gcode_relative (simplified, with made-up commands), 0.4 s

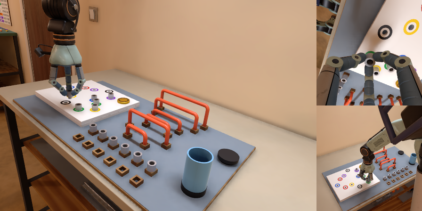R 378 132 93, 1 -1 -100, 100 1 1, 15, tips 0 -15 145, 15 8 145, -13 7 145. Base. Camera 51 -501 362, 72 57 -40, 65 -75 9

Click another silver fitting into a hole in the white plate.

G91 G1 X6.6 Y45.3 Z-17.9 A0.0 B0.0 C0.0 S0.3
M100 (middle) 0.9 1.3 -0.2
